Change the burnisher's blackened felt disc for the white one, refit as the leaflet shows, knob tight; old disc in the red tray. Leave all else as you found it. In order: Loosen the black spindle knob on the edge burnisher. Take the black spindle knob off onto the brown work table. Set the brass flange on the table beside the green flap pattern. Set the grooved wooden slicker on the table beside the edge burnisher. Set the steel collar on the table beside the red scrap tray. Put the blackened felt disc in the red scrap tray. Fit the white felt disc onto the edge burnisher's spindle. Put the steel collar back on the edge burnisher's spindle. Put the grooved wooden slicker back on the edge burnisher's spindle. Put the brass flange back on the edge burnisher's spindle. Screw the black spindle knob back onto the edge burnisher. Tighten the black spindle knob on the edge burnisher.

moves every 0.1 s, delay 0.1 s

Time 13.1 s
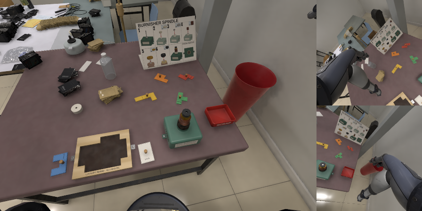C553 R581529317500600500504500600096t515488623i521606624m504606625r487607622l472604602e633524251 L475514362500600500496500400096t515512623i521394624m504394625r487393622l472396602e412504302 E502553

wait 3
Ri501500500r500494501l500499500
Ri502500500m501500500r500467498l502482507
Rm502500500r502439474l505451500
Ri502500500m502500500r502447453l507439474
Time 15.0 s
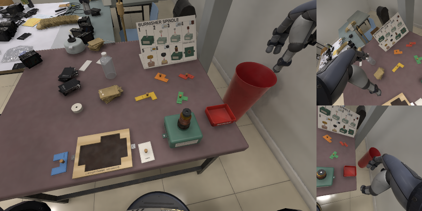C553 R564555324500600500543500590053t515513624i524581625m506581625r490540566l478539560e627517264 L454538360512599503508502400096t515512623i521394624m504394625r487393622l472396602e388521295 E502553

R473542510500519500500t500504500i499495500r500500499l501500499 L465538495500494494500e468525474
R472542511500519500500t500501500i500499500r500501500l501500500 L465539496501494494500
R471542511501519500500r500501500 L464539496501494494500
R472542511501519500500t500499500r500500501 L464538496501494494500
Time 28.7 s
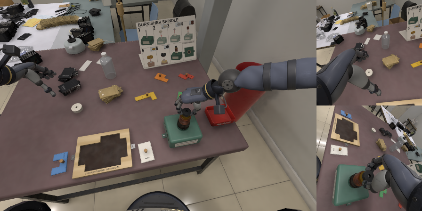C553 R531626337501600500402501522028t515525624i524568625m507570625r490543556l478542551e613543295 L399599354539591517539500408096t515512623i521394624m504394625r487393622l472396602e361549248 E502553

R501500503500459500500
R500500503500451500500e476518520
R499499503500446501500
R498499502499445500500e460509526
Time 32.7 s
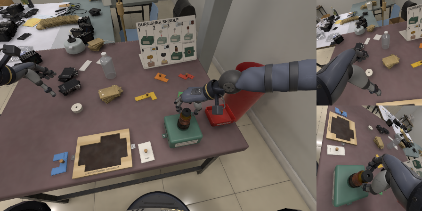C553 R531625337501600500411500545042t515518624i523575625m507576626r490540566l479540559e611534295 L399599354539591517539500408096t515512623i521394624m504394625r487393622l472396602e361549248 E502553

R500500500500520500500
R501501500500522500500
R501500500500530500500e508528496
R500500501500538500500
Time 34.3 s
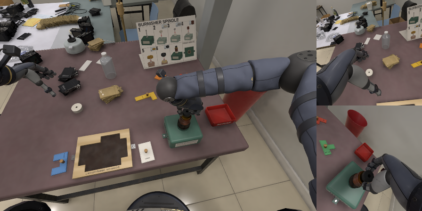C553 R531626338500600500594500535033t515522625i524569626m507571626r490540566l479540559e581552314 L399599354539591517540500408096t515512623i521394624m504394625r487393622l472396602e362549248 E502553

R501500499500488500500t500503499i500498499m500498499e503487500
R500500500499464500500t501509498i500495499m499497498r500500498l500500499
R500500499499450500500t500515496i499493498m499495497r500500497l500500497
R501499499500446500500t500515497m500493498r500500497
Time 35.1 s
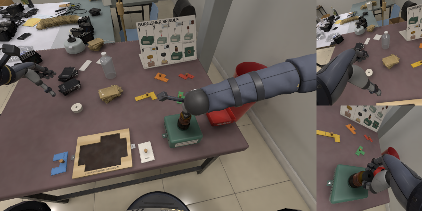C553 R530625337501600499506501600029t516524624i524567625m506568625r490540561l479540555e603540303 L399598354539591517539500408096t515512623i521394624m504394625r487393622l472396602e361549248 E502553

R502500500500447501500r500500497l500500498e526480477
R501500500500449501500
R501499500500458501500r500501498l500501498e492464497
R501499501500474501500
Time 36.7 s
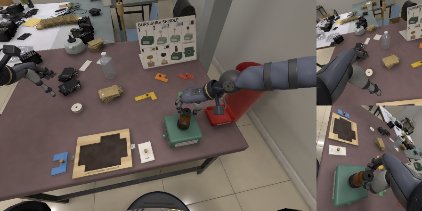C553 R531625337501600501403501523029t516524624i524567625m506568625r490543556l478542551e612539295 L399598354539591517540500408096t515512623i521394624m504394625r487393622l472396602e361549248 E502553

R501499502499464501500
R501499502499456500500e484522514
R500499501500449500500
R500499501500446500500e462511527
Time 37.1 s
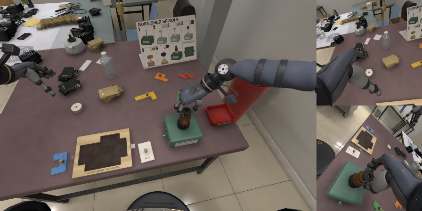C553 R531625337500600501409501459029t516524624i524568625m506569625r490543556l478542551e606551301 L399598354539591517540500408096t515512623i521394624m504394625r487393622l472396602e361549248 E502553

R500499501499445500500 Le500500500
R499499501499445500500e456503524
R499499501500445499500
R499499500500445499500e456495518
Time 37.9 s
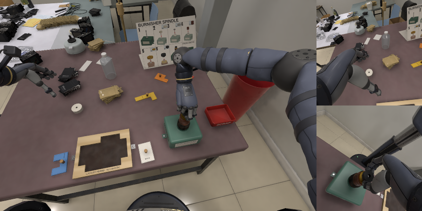C553 R531626338499600500539501408029t515524624i524567625m506569625r490543556l478542551e575551315 L399599354539591517540500408096t515512623i521394624m504394625r487393622l472396602e361549248 E502553

R499499499500450499500
R499499499500470499500
hold
R500499499500498499500
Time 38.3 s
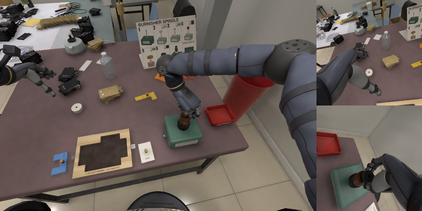C553 R531625338499600500582500443029t515524624i524567625m506569625r490543556l478542551e572548316 L399599354539591517539500408096t515512623i521394624m504394625r487393622l472396602e361549248 E502553

hold
hold
R500499498501501500500t499511498i499494499m500495499
R500499498501502500500t500503500i500498500m500498500
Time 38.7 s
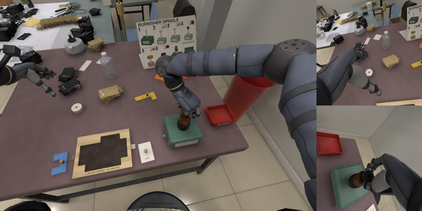C553 R531625338500600500582500443029t514524624i524567625m506569625r490543556l478542551e572548316 L399599354539591517540500408096t515512623i521394624m504394625r487393622l472396602e361549247 E502553

R500499499500503500500t500499500i500501500m500501500
R499499499500507500500t500498500i500503500m500502500e499500501
R499500499500524500500t500497500i500504500m500504500
R500500500500543500500t500496500i500505500m500505500e510509498
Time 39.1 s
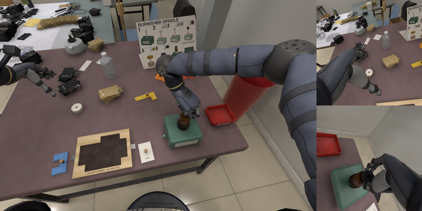C553 R531625337500600500576500435034t515522624i525570625m506571626r490543556l478542551e572549316 L399599354539591517540500408096t515512623i521394624m504394625r487393622l472396602e361549248 E502553

R501500500500552500500t500497500i499505500r500499502l500499501
R501500500500553500500r500498506l501498505e525508493
R502500500500553500500r500499504l500498504
R501500500500554501500r500499506l500498505e536504488
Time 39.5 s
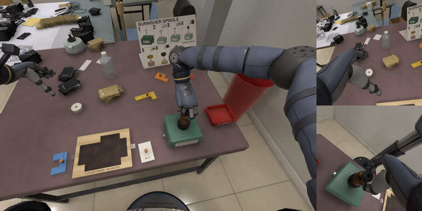C553 R531625337500600500509500400042t514518624i524575625m506575626r490541560l479540554e582553313 L399598354539591517539500408096t515512623i521394624m504394625r487393622l472396602e361549247 E502553

R500500499500554501500r500499505l500499504
R501499500500553500500l501500504e542498481
R501500500500553500500r500500502l501500502
R501500500501554501500r500500501e542494475
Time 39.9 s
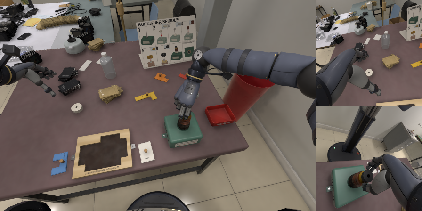C553 R531625338501600500434500425042t514518624i524576625m506575626r490540565l479539559e599553305 L399599354539591517539500408096t515512623i521394624m504394625r487393622l472396602e361549248 E502553

R501500499501554501500 Le500502500
R500499499501552501500e533486476
R500499499501544501500
R499498500501536500500
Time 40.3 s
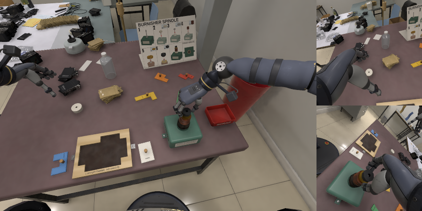C553 R531625338500600500400500501042t514518624i524576625m506575626r490540566l479539559e612547296 L399598354539591517539500408096t515512623i521394624m504394625r487393622l472396602e361549248 E502553

R499501499500532500500e503471495
R500500500500528500500
R500499500500523500500e494473501
R500499499500520500500e497486500
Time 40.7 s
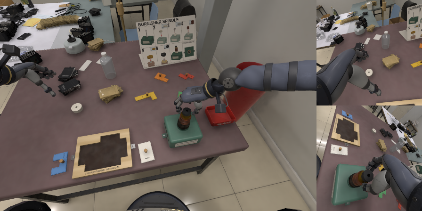C553 R531625338501600500409501542042t514518624i524576625m506575626r490540566l479539559e612535295 L399598354539591517539500408096t515512623i521394624m504394625r487393622l472396602e361549248 E502553

R500500498500520500500
R500500499500520500500
R500501500500522500500
R500501500500531500500e508526497
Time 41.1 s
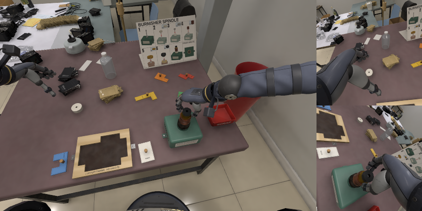C553 R531625337501600499426501567042t514518624i524576625m506575626r490540566l479539559e614539293 L399598354539591517540500408096t515512623i521394624m504394625r487393622l472396602e361549248 E502553

R500500501500539500500
R500499502501544500500
R500499501501549500500e480521518
R499500500501553500500
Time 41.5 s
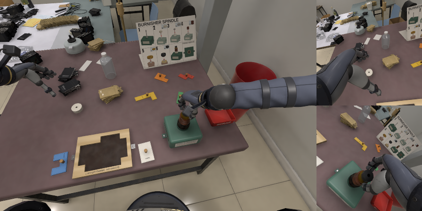C553 R531625338500600499473501596042t514518624i524576625m506575626r490540566l479539559e611550297 L399599354539591517540500408096t515512623i521394624m504394625r487393622l472396602e361549248 E502553

R499500500500554499500e459517529
R499500500499554499500
R500500500500554499500e456517523
R500501499499553499500e455505521
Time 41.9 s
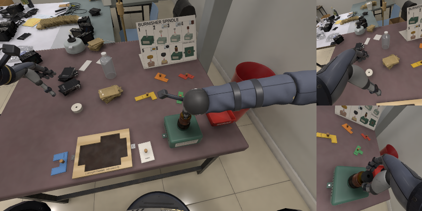C553 R531625338499600501560500580042t514518624i524576625m506575626r490540566l479539559e594557308 L399598354539591517540500408096t515512623i521394624m504394625r487393622l472396602e361549248 E502553

R500501499499553499500t501501500i500499500m500499500e455486520
R500500499499540499500t501505500i500491500m500494500e466481514
R499499499499520499500i500490500e481485507
R500499499499507499500t500505500i500494500m500494500
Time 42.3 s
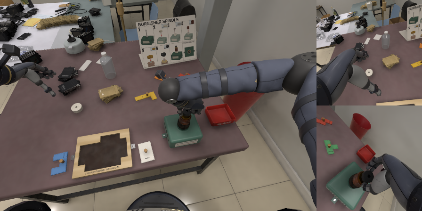C553 R531625337500600501593500537035t515521624i524570626m506572626r490540566l479539559e581551314 L399598354539591517540500408096t515512623i521394624m504394625r487393622l472396602e362549247 E502553

R501500499499503500500t500501500i500499500m500494500e494492502
R501500500500487500500t500506499i499496499m500497499e503488500
R500500500500464500500t501513497i499493498m500496498r500500497l500500498
R500500500500450500500l501500497
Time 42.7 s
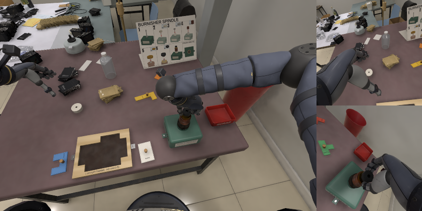C553 R531625338500600500588500548031t515522624i524568626m506568626r490540566l479539559e583547313 L399598354539591517539500408096t515512623i521394624m504394625r487393622l472396602e361549248 E502553

R501499500500446500500r500500497
R501499500500446500500t500513497i499493498m500495498r500500497l501501497
R500499500500446500500t500515497i499492498m500494498r500500497e542485477
R500499500500445501500t500517496i499491498r500500497l500500498e541484473
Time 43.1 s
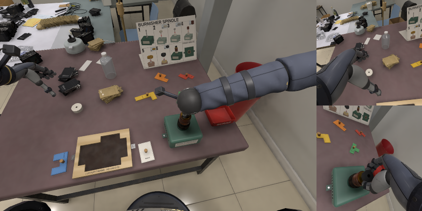C553 R531625338501600500526500597030t516523624i524568625m506568625r490540561l479540555e599541305 L399598354539591517539500408096t515512623i521394624m504394625r487393622l472396602e361549248 E502553

R500499500500445501500r500500497l500500498
R501499500500447501500l500500498e524480478
R500500500500450501500t500516496r500501498l500501498
R500500500500458501500
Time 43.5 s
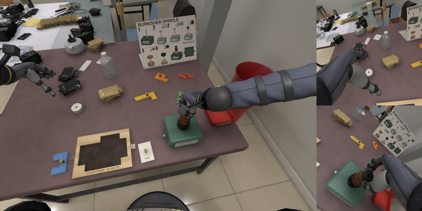C553 R531625337501600500447500585030t516524624i524568626m507569625r490540558l479540553e609532297 L399598354539591517539500408096t515512623i521394624m504394625r487393622l472396602e361549248 E502553

R500499500500474501500
R500499501500486500500m499493497r499501499l500501499
R500499501500490500500t501511498i499493498m500495498e486485504
R501500500499490500500t501510498e493492502
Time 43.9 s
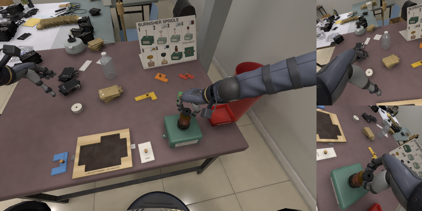C553 R531625337500600500419500559030t515523624i524568626m506568625r490542557l478541551e603522298 L399598354539591517540500408096t515512623i521394624m504394625r487393622l472396602e361549248 E502553

R501499500500490500500m500496499r500501499e497497501
R501500501501490499500t500511497e501502500
R500499500500490500500t499511498r500501499
R499499500500490500500t499512497i498492498m500495498
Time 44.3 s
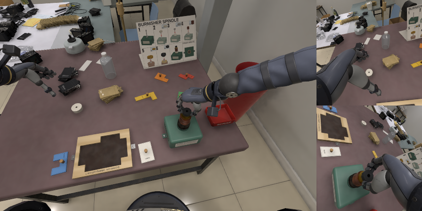C553 R531625338501600500412500548030t516523624i524568625m506568625r490542556l478542551e604524298 L399598354539591517539500408096t515512623i521394624m504394625r487393622l472396602e361549248 E502553

R500500500500490500500m500496498
R500499500500490500500i499493499m500496499
R500499500500485500500t499511498m500497499e518535493
R500499500500475500500e516547494
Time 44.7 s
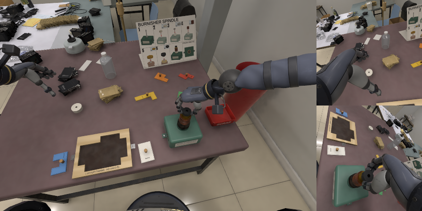C553 R531625338501600500404501529030t516523624i524568626m506568625r490543556l478542551e611536295 L399598354539591517539500408096t515512623i521394624m504394625r487393622l472396602e361549248 E502553

R501499500500467500500t499512498i499493498e508548499
R501499500500461501500m500496499e494541506
R500498500500454500500t500513497i499492498m500495498
R500498500500448500500t500514496i499490497m500493497
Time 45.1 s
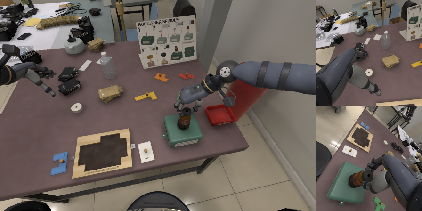C553 R531625337500600500404500472030t515524624i524569626m506569625r490543556l478542551e609554298 L399599354539591517540500408096t515512623i521394624m504394625r487393622l472396602e361549248 E502553

R500498500500445500500t500515496e461507527
R499498500500445500500m500493498
R499499500500445499500e456498524
R500499500500445499500e456492521
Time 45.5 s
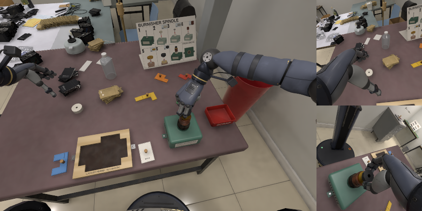C553 R531625337499600500446499416030t514523624i524567625m506568625r490543556l478542551e592557309 L399599354539591517540500408096t515512623i521394624m504394625r487393622l472396602e361549248 E502553

R500498500501445499500e459489517
R500498500501454499500
R500500500500475499500
R501500500500492499500
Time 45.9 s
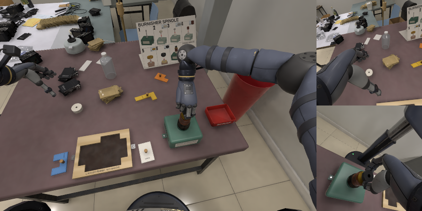C553 R531624337499600499515500401030t514523624i524567625m506568625r490543556l478542551e580554314 L399599354539591517540500408096t515512623i521394624m504394625r487393622l472396602e362549248 E502553

R501500500
R500500500501500499500t502512498i498493499m500496499
R500496501t502511498i499494499m500497499
R499484501
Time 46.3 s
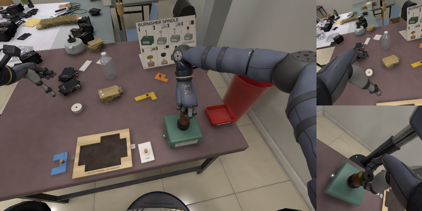C553 R531624337500600500517500402030t515523624i524568626m506569625r490543556l478542551e579553314 L399599354539591517540500408096t515512623i521394624m504394625r487393622l472396602e361549248 E502553

R495478503500503500500i499493498e498486501
R488483509500512500500
R480493515500522500500
R471501521500530500500
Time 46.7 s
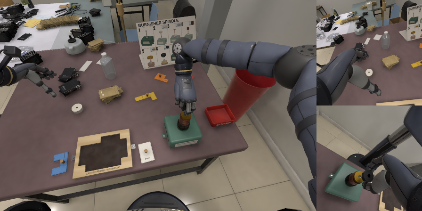C553 R527617341500600500505500400030t515523624i524568625m506569625r490543556l478542551e577551315 L399599354539591517540500408096t515512623i521394624m504394625r487393622l472396602e361549248 E502553

R465505526500534500500t502513497i499492498m500495498
R464507527500536500500t502515497i499491498e475509505
R464508525501536500500t502516496m500494498e480507503
R467510524501536500500e487510500
